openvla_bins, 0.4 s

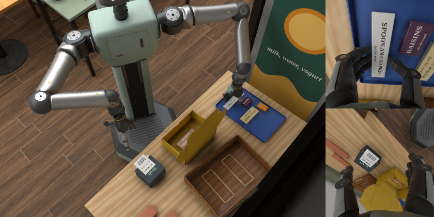R -172 149 1612, 22 71 67, 1 -69 72, 126, tips 0 -75 145, 23 74 147, 0 74 147, -23 74 147. L 423 -49 1906, 4 52 85, 71 58 -39, 38, tips 0 28 145, 23 -28 146, 0 -27 146, -23 -27 146. Base. Camera 1646, -5 -52 -85

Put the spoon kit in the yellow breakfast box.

128 128 128 128 128 128 255 128 128 128 128 128 128 128 128 128 128 128 128 128 125 122 128 130 127 44 128 128 128 128 129 128 128 129 129 128 129 129 128 128 128
